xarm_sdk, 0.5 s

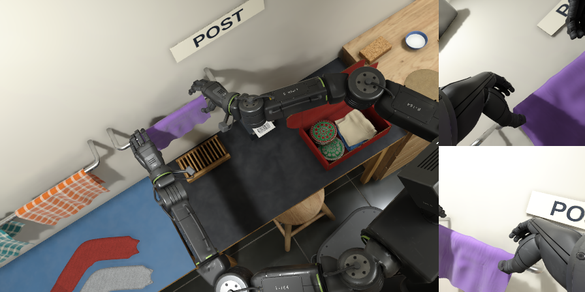R 709 172 483, 55 42 -72, 83 -18 53, 50, tips 12 8 104, 18 70 105, 3 71 105, -10 71 102, -23 72 92. L 737 361 471, 83 -18 -53, -52 11 -85, 50, tips 12 -8 104, 18 -70 105, 3 -71 105, -11 -71 102, -23 -72 92. Base. Camera 138 340 1502, 38 -10 -92, -67 -72 -19
right.set_servo_cartesian([708.6, 172.1, 482.7, 143.6, -26.9, 95.9])
right.set_gripper_position(523)
right.move_thumb(12.4, 8.2, 104.2)
right.move_index(18.0, 70.2, 105.1)
right.move_middle(3.3, 70.5, 105.1)
right.move_ring(-10.3, 70.6, 102.4)
right.move_little(-23.4, 71.8, 91.7)
left.set_servo_cartesian([737.1, 360.6, 470.6, -121.8, 0.0, -102.2])
left.set_gripper_position(524)
left.move_thumb(12.5, -8.1, 104.4)
left.move_index(17.8, -70.1, 105.1)
left.move_middle(3.2, -70.7, 105.1)
left.move_ring(-10.9, -70.8, 102.0)
left.move_little(-23.4, -72.0, 91.7)
base.move(0.0, 0.0, 0.0)

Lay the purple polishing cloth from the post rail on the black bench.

right.set_servo_cartesian([715.5, 170.5, 469.7, 143.6, -26.9, 95.9])
right.set_gripper_position(498)
right.move_thumb(12.4, 9.7, 104.2)
right.move_index(18.0, 69.6, 105.1)
right.move_middle(3.3, 69.9, 105.1)
right.move_ring(-10.3, 70.0, 102.4)
right.move_little(-23.4, 72.4, 91.7)
left.set_servo_cartesian([749.5, 357.5, 462.5, -121.9, 0.1, -102.2])
left.set_gripper_position(499)
left.move_thumb(12.5, -9.3, 104.4)
left.move_index(17.8, -68.1, 105.1)
left.move_middle(3.2, -69.5, 105.1)
left.move_ring(-10.9, -70.2, 101.9)
left.move_little(-23.4, -71.0, 91.7)
